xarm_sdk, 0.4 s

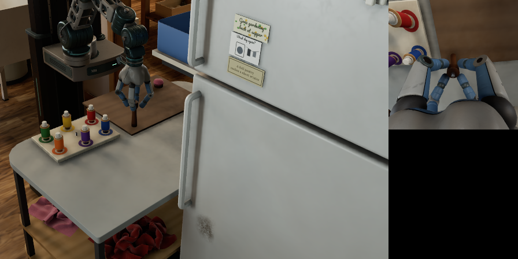R 607 -134 109, 0 0 -100, 76 65 0, 34, tips 0 -26 158, 27 0 158, 0 27 157, -27 0 157. Camera 1808 -1103 988, -57 62 -54, 70 71 7
arm.set_servo_cartesian([606.9, -134.4, 108.8, -179.9, 0.1, 130.7])
arm.set_gripper_position(180)
arm.move_thumb(0.0, -25.9, 157.6)
arm.move_index(26.8, 0.0, 157.6)
arm.move_middle(0.0, 27.0, 157.3)
arm.move_ring(-26.8, 0.0, 157.4)

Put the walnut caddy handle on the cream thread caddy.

arm.set_servo_cartesian([606.8, -134.4, 109.1, -179.9, 0.1, 130.7])
arm.set_gripper_position(57)
arm.move_thumb(0.0, -19.2, 157.6)
arm.move_index(18.4, 0.0, 157.6)
arm.move_middle(0.0, 19.3, 157.3)
arm.move_ring(-18.3, 0.0, 157.4)
